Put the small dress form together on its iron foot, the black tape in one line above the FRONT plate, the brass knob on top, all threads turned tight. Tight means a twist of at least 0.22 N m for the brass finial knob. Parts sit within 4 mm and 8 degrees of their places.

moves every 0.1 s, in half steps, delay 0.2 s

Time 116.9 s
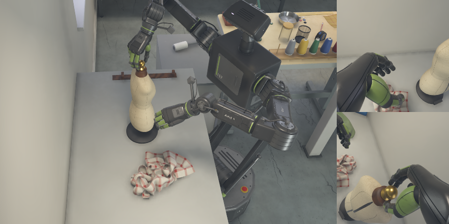C548 R478760559500600501445501416040t515520624i524574625m507574625r490540566l479539560e497730652 L507786508480586548593501537060t515491624i521416626m504416626r487416621l472414609e608748457

R500498500500394500500t500503500i500495500m500495500
R502498499499394498500t500502500i500495500m500495500
R504500499499456498500i501500500
R504500499500542500500t500499500i500499500m499500500e515486524
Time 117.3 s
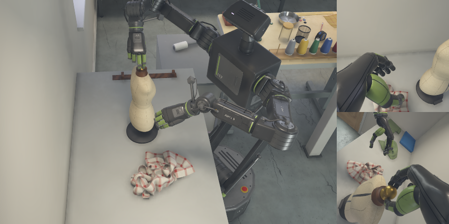C548 R478760559500600500521501402029t515525624i523569625m507568625r490540566l479539560e490739649 L507786508480586548593501537060t515491624i521416626m504416626r487416621l472414609e608748457

R506496504501590502500t501505499i500497499m500498499r500500499l500500499
R508496505500604500500t501510497i499493498m500496498r500500497l500500497
R505498502500606500500t502516496i499491498m500492497
R501498497500606500500r500500497e528448496
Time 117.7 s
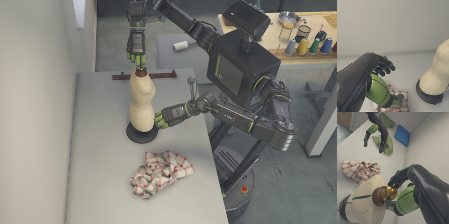C548 R478760559500600501490501401026t515526624i524567625m506566625r490540566l479539559e492738651 L507786508480586548593501537060t515491624i521416626m504416626r487416621l472414609e608747457

R500498496500604500500i499492498m499492497r500500497l501501498
R501498497501606502500l501501498
R504498499501606502500t503515496r500500497l501501498e532426437
R504498500502606499500m500493498r500501497l500500498
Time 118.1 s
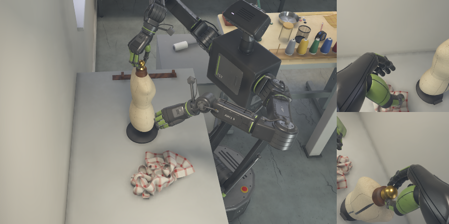C548 R478760559501600500422501437024t514527624i524566625m506565625r490540562l479540556e497728651 L507786508480586548593501537060t515491624i521416626m504416626r487416621l472414609e608747457

R503500501502606499500e533436411
R503500501502606499500i498492498r500501497l500500498
R503500501502604499500
R502500499502604499500t502513497m500495498e524476402
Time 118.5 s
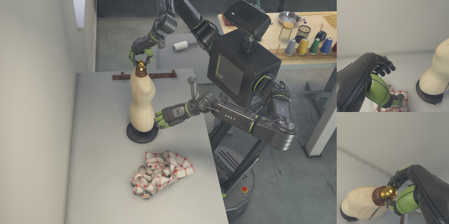C548 R478760559500600499401501513023t514528623i524566625m506564625r490541559l479540554e504714635 L507786508480586548593501537060t515491624i521416626m504416626r487416621l472414609e608747457

R503500501502582499500t501506499i500497499m500498499
R503500501502550499500t500499500i501500500m500501500r500500501l500500501
R501500504500494500500t500497500i500503500m500503500
R500500504500434500500t501496500i500505500m500504500e490506553
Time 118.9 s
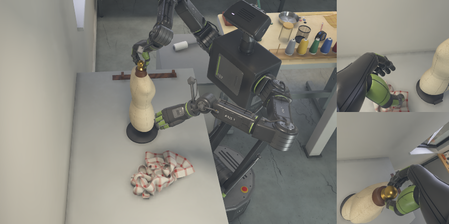C548 R478760558500600500430500572024t514527624i524567625m506564625r490541557l479540552e509708617 L507786508480585548593501537060t515491624i521416626m504416626r487416621l472414609e608748457

R500498506500400500500t501494500i500506500m500509500r500500502l500500502
R502496506500390500500t501496500i500505500m500507500r500500504e474530597
R501496504498390501500
R501496502498392501500r500500504l500500502e468558593
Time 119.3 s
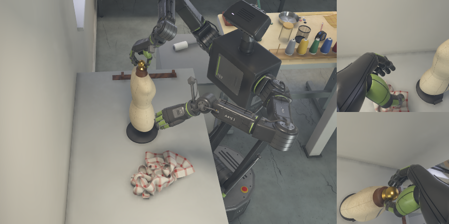C548 R478761558500600500404500528035t515522624i524572625m506571625r490541559l478540554e507710626 L507786508480585548593501537060t515491624i521416626m504416626r487416621l472414609e608748457

R500498500498390501500r500500502
R500498500498390501500r500500502
R501498502498394501500r500500502l500500502e472570551
R501496502498394501500i500499500r500499503l501499503
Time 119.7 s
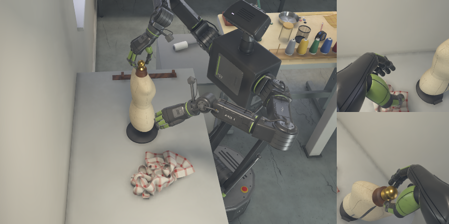C548 R478760558500600500414500448039t515521624i524574625m506574625r490541563l478540556e500722646 L507786508480585548593501537060t515491624i521416626m504416626r487416621l472414609e608748457

R503496501500396500500t500504500i500496500m501496500r500499502
R503498501500396500500e472538489
R502498499498394501500i500496500m500496500
R502498499498392501500t500502500i499496500m500496500
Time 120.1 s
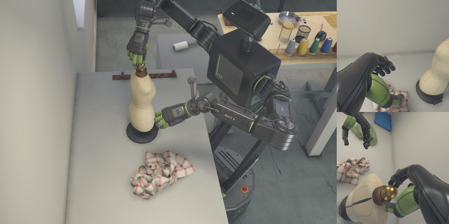C548 R478760559500600501477501403035t515522624i524572625m506572625r490540566l479539559e494736653 L507786508480586548593501537060t515491624i521416626m504416626r487416621l472414609e608748457

Rt500502500i499496500m500496500
R504498499499526498500i500501500m500496500e509492514
R505496502502586499500t500502500i500502500
R507496506500604500500i500498500m500499500
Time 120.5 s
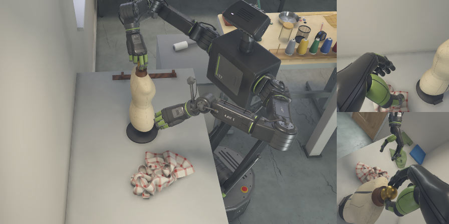C548 R478761558500600500530500405028t515525624i523568625m507567625r490540566l479539559e488741646 L507787508480586548593501537060t515491624i521416626m504416626r487416621l472414609e608748457

R505498502500606500500t501508499i499493499m500497499r500500497l500500498e529462521
R502500499500606500500t501514496i499490498m500494497
R500500496500606500500t502515496m499493497r500500497l501500497
R503500497500606500500t503515496i499491498m499492497r500500497e532430459
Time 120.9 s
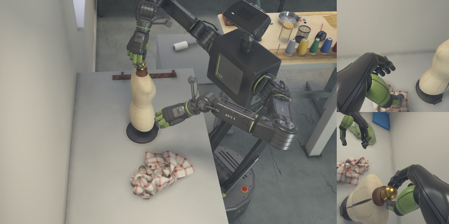C548 R478760559501600500456501410026t514526624i524567625m506566625r490540565l479539558e494735653 L507786509480586548593501537060t515491624i521416626m504416626r487416621l472414609e608747457

R504498499503606501500r500500497l501501498
R504498500503606501500r500500497l500500498
R503500501501606502500m500494499r500500497l500500498e534436413
R503500501502604499500l500500498
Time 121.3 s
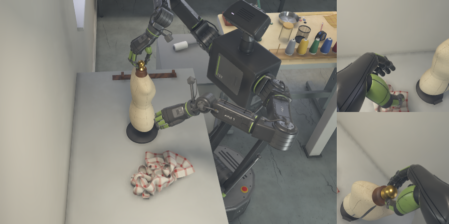C548 R478760559501600500405501470023t514528623i524567625m506564624r490540561l479540555e501721645 L507786508480586548593501537060t515491624i521416626m504416626r487416621l472414609e608748457

R503500501502604499500t503515496r500501497l500501498
R502500499502606499500e525472399
R502500499502588499500t501508498i499495499m500497499r500500499
R503500501502558499500t500501500i500501500m500501500r500499501l500499501
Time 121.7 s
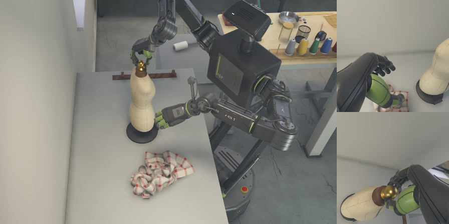C548 R478760559500600499417500555023t514527624i524566625m506563625r490541558l479541553e509708621 L507786508480585548593501537060t515491624i521416626m504416626r487416621l472414609e608748457

R501500504502532499500t500498500i500502500m500502500
Rt500496500i500504500m500504500r500500501
Rt501493500i500506500m500509500r500500502l500500502
Rt501493500
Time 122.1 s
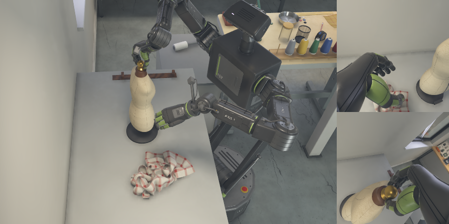C548 R478760558500600500436499577026t514526624i524568625m506565625r491540559l478540553e510708614 L507786508480585548593501537060t515491624i521416626m504416626r487416621l472414609e608748457

Rt501497501r499501504
Rm501502500l500500502
Rr500501503
Rr500500502
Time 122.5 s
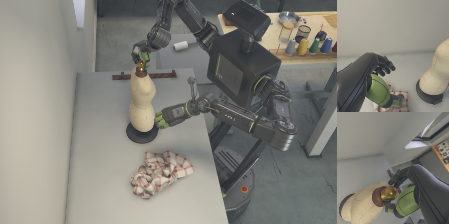C548 R478760559500600500436499577040t515519624i524574626m506574625r490540562l478540555e510708614 L507786508480585548593501537060t515491624i521416626m504416626r487416621l472414609e608748457

Rr500500502l500500502
Rr500500502
R501498502500496500500r500500502
R501498502498460501500l501500501
R501498504498416501500e490504572
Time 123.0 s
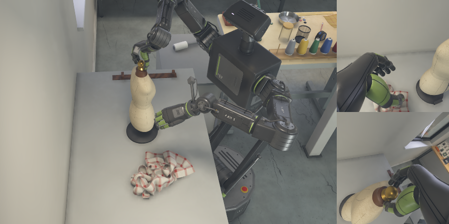C548 R478761559500600500436500577039t515520625i524574626m507574625r490540565l478540558e510708614 L507786508480585548593501537060t515491624i521416626m504416626r487416621l472414609e608748457

R502496506498394501500
R502496506500392500500l500499501
R500498504498392501500e469548595
R499498503498392501500
